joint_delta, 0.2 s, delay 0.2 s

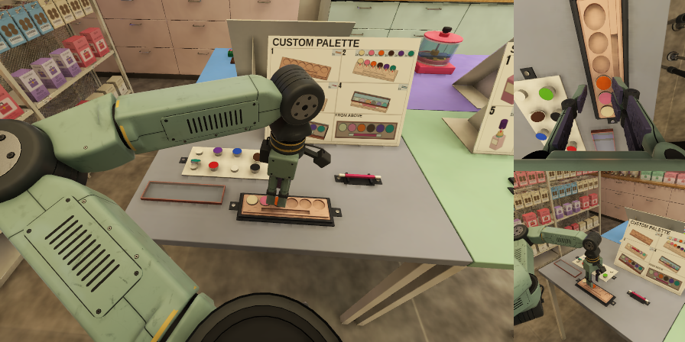R joints -65 107 73 131 69 93 30, 570 -20 53, 3 4 -100, -99 15 -2, 40. Torso joints 563. Camera 236 6 472, 68 5 -73, 7 -100 0

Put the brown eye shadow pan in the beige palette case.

R514501486473546534680500
